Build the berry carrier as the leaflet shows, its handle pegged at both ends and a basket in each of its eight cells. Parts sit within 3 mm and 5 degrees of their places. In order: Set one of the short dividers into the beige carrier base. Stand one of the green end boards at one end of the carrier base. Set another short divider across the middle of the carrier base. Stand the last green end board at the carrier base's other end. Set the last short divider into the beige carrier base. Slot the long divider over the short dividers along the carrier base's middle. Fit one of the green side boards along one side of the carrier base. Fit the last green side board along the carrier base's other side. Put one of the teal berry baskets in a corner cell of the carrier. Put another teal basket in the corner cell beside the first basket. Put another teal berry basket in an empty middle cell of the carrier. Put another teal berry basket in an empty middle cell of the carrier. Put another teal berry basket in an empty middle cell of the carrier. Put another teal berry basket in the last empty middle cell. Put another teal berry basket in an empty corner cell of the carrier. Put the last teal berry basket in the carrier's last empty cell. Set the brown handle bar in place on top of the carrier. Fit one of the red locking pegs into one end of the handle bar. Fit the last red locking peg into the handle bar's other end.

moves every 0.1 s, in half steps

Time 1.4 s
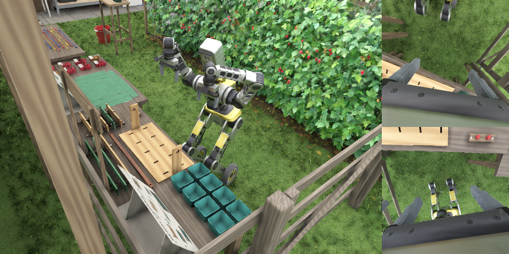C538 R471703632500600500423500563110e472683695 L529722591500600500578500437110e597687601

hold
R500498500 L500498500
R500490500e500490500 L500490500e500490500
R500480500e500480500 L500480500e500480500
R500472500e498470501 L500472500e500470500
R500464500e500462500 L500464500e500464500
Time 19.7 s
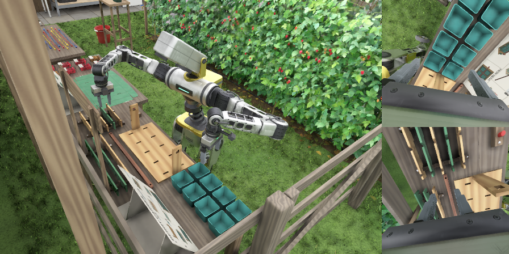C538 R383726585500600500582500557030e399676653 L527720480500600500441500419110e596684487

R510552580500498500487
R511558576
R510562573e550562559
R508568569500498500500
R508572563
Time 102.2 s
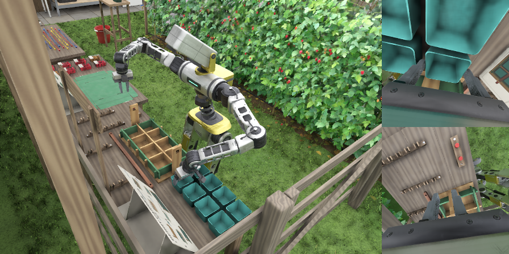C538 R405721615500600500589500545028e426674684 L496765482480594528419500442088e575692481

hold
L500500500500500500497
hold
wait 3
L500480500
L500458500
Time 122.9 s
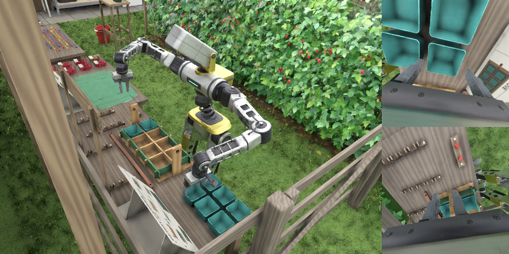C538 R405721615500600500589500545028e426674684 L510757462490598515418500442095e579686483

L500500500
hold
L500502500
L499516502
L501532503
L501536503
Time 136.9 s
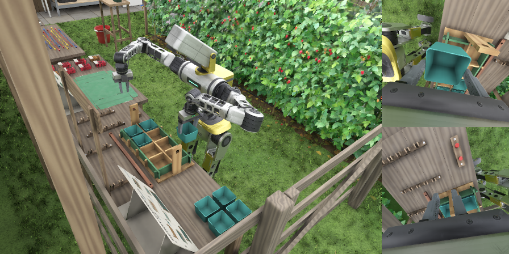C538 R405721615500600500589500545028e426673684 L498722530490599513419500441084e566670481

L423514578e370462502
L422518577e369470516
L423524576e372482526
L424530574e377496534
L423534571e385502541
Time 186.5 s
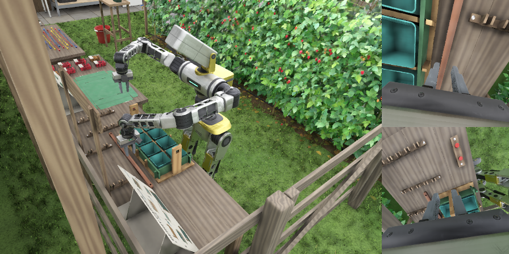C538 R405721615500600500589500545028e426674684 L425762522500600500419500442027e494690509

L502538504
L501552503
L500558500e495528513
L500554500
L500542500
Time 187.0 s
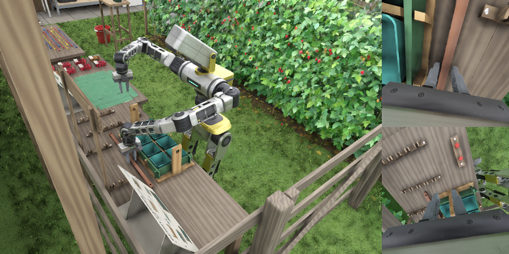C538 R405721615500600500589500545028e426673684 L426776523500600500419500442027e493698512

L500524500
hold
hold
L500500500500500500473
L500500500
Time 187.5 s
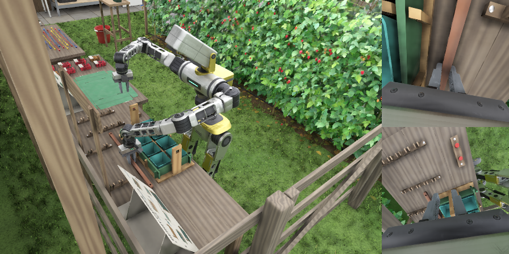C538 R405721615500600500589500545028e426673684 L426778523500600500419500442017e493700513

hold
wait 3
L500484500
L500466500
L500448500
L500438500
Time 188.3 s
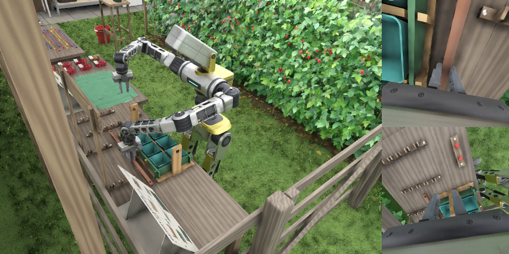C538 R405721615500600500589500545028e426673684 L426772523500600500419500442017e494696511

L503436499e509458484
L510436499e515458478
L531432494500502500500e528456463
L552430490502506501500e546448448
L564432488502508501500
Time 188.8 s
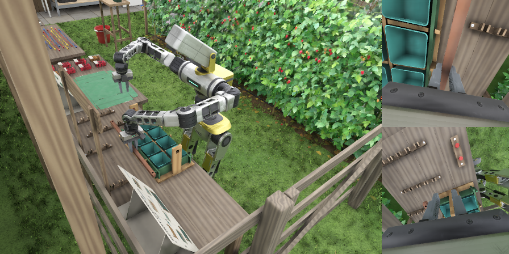C538 R404721615500600500589500545028e426673684 L432753522499600500417499444017e500683502

L573442489501506498500
L573446493501506498500
L569456496501506498500
L554470498
L537482500
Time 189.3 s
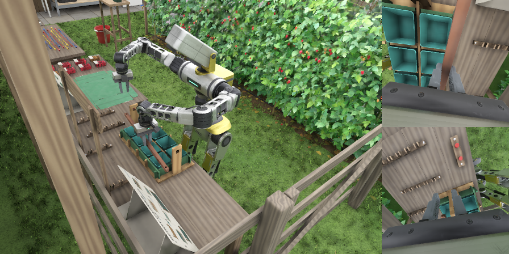C538 R405721615500600500589500545028e426673684 L450740520500600500415500448017e516674490

L518492501
hold
hold
hold
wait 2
L500502500
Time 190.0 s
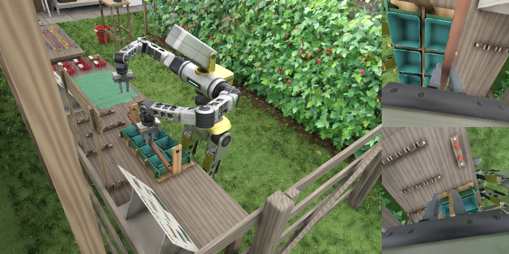C538 R405721615500600500589500545028e426673684 L453739520500600501415500448017e517674489

hold
hold
hold
R503510515500500500504 L515498513
R504522534500498500500 L533498528e515488495
R507538557500496500500 L538498538497500501500
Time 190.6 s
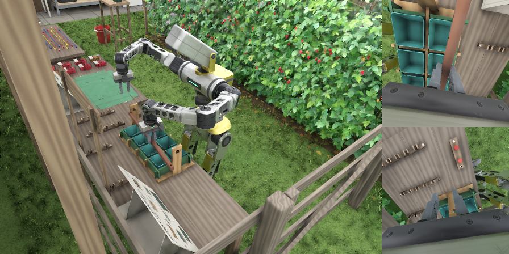C538 R405723619500600500589500546032e428677687 L456739523500600500415500448017e519673489

R511550570500492500500 L536498541
R511562578500490500500 L518498538
R510568575500488500500 L498498531
R509576569500488500500e563552543 L490500526
R507580564502490501500e563540538 L486500524
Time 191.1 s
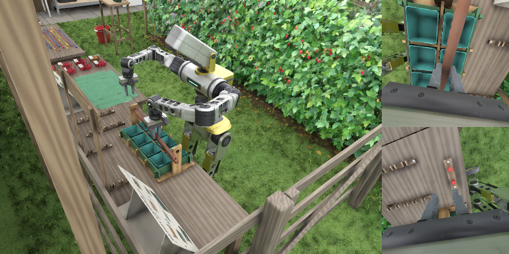C538 R408741639500600499584500554032e444694701 L460739532500600499415500448017e517672490

R507584552502490501500 L480500532
R505582535500492500500e531504515 L474500542
R502566522e514492508 L468500553
R500544509500498500500e501486503 L463500557
R501522503 L466498552
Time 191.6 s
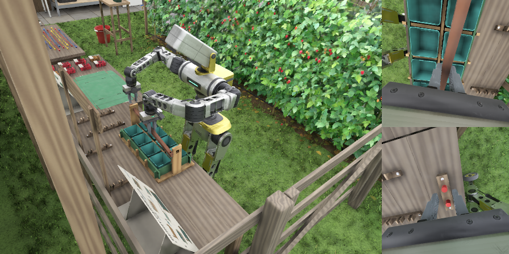C538 R409760647500600500581500559032e451696705 L452739544500600499415500448017e506672498

L477498540
L494500527502496501500
L510500515502492501500
L516500512500490500500
L517498510500490500500
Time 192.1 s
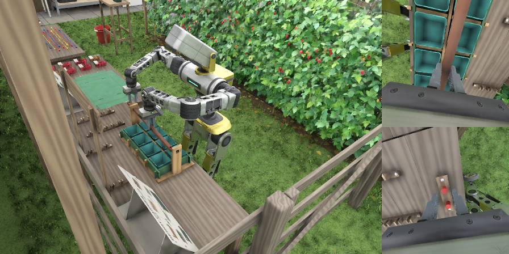C538 R409761647500600500580500559032e451695705 L451739552500600499418500443017e502672502

hold
L503498502
Le502490501
hold
R500500500
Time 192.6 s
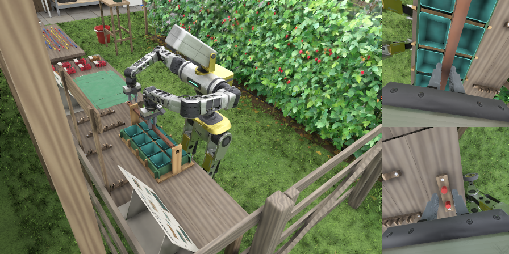C538 R409761648500600500581500559032e451695705 L452739552500600499419500441017e502670502

L500500500
L503500495
L506502490
L511502485501498498500
L514500483
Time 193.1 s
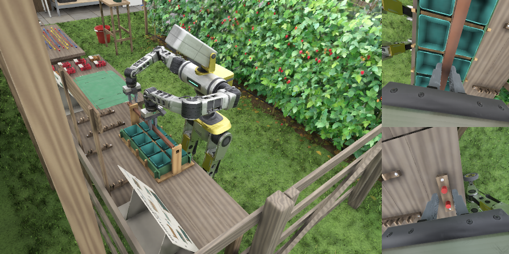C538 R409761647500600500581500559032e451695705 L454739550501600500420500441017e504671500

L517498478500500500500
L521498471
L521500471
L518500476
L510500487
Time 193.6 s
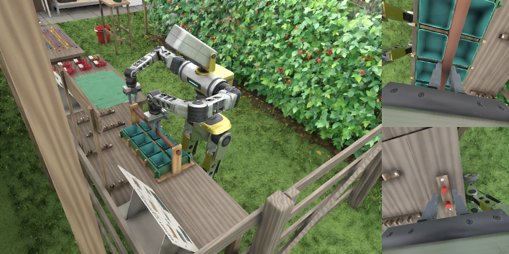C538 R409761647500600500581500559032e451695705 L459739544500600500419500441017e510671495

hold
L500498500
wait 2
L500500500
R498508499
R494520499
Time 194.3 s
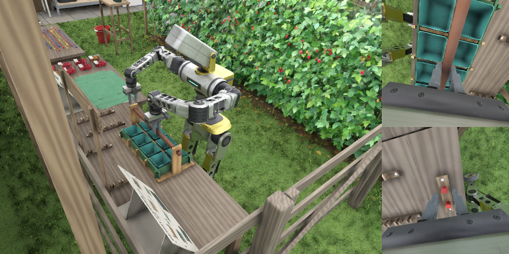C538 R409761647500600500581500559032e451695705 L459739543501600500420500441017e511671494

R494530499e483482493
R497532501502498501500
R500530500
R500526500500500500500
R500518500
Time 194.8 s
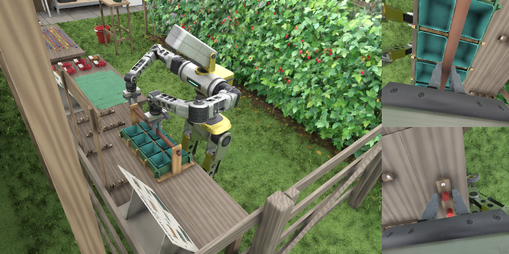C538 R408769647500600500580500560032e447692704 L459739543501600500420500441017e511671494

hold
hold
R500500500500500500468
hold
hold
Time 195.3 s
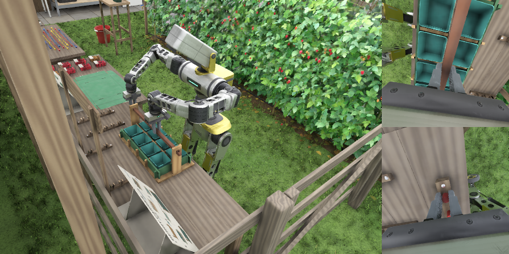C538 R408770647500600500580500560015e447692703 L459739543501600500420500441017e511671494

hold
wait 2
R500482500
R500460500
R501442494
R503430483
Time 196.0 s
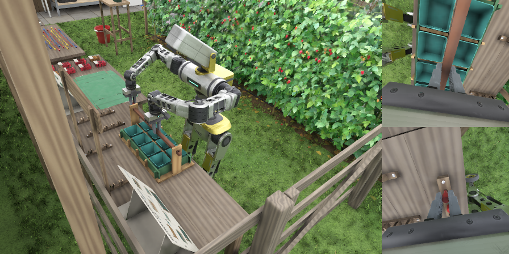C538 R408763647500600500580500560014e449692704 L459739543501600500420500441017e511671494

R505422464
R510420446
R511422435
R513424429
R513428425
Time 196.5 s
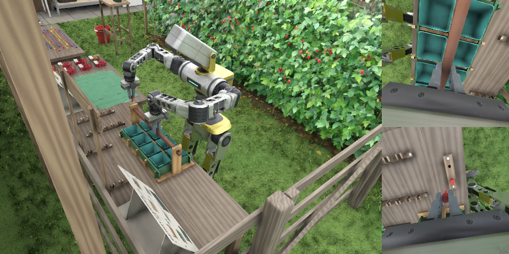C538 R411741632500600501580500560014e439688698 L459739543501600500420500441017e511671494

R512432422
R513436420
R514442418
R513452420
R512466426e463460435
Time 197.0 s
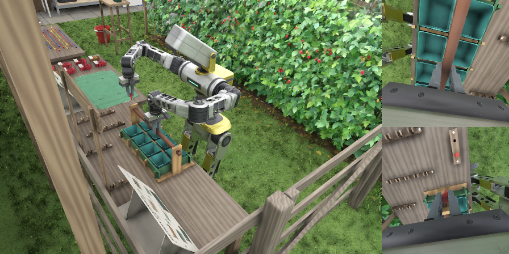C538 R414724610500600501580499560014e423678680 L459739543501600500420500441017e511671494

R509492448
R504510472
R501512489
hold
hold
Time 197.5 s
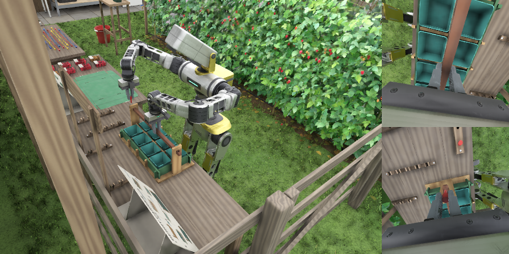C538 R416724602500600500580500560014e419674673 L459739543501600500420500441017e511671494

hold
R507508492
R512516484
R510524487
R503528495
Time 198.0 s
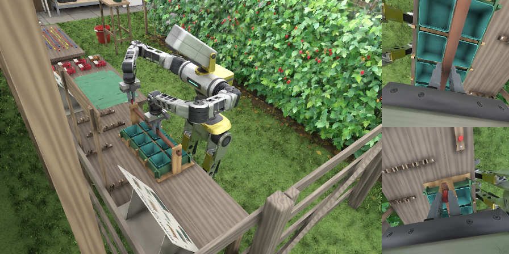C538 R417728599500600501580500560014e418675671 L459739543501600500420500441017e511671494

R500528500497500501500
R500526500
R502526501
R500524500
R500514500
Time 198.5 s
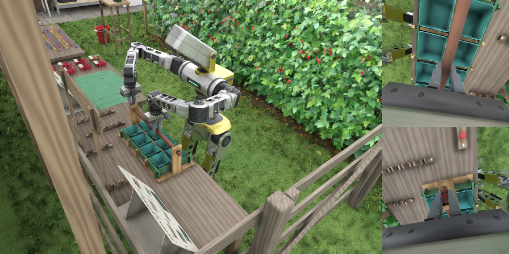C538 R417735599500600500580500560014e418677672 L459739543501600500420500441017e511671494

hold
hold
R500502500500500500518
hold
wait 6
R498500499
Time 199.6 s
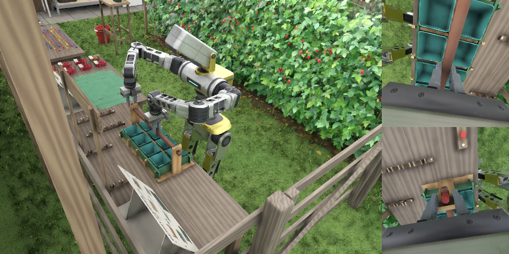C538 R417735599500600500580501560032e418677672 L459739543501600500420500441017e511671494

hold
hold
hold
R500482500
R501464503
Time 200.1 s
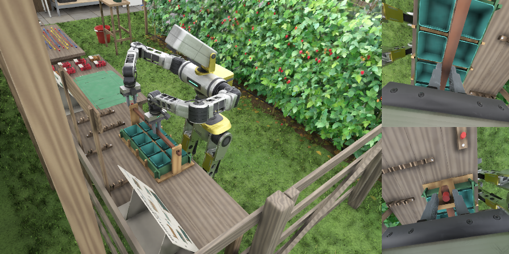C538 R417732599500600499580501560032e418677672 L459739543501600500420500441017e511671494

R500466512
R500478525
R500506548
R498532568
R498552580
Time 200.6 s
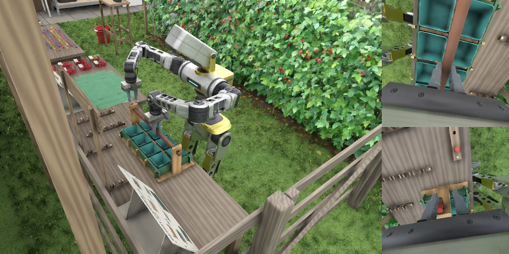C538 R417733612500600499580501560032e424680682 L459739543501600500420500441017e511671494

R500564581
R499570578
R500572573
R499574566
R500572557
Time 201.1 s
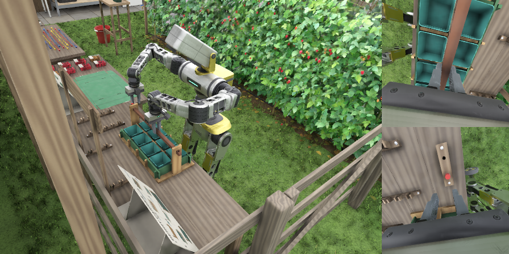C538 R417753632500600499580501560032e439688699 L459739543501600500420500441017e511671494

R499558538e529512519
R501540519e511510504
R499518506
R499504502
hold
hold
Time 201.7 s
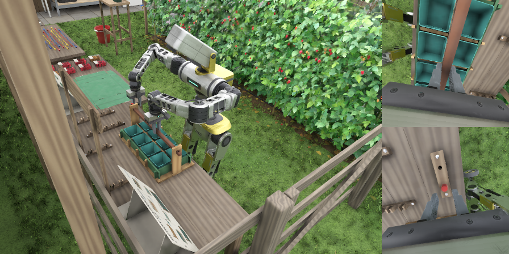C538 R417761636500600499580501560032e444690702 L459739543501600500420500441017e511671494

R498514499501500498500 L500500500500500500517
R498528499
R498532499
R500530500
R500528500
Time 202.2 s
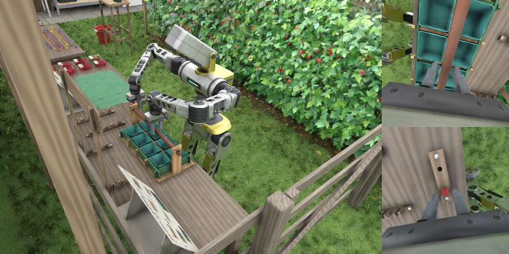C538 R417767636500600500580500560032e441689700 L459739543501600500420500441034e511671494

R500524500
R500514500
hold
hold
R500500500500502500468
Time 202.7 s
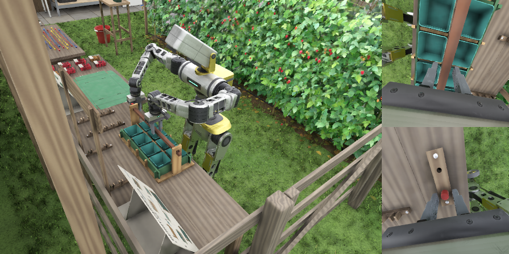C538 R417770636500600500580500560032e440689699 L459739543501600500420500441034e511671494

hold
hold
hold
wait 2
R500480500 L500482500
R500458500 L501462498
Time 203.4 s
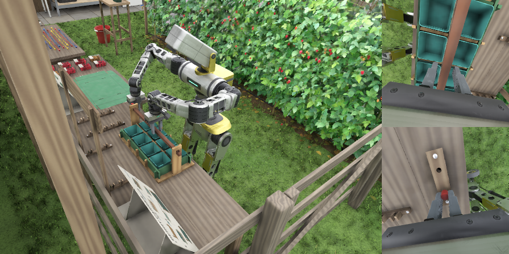C538 R417769636500600500581500559014e440689699 L459738543501600500420500441034e511670494

R501438498 L506446494
R502424497 L515438486e524466495
R505410487503502499500 L538446466e552470477
R509402475501506498500 L557462447e574484464
R516402461500506500500 L569478436e588498458
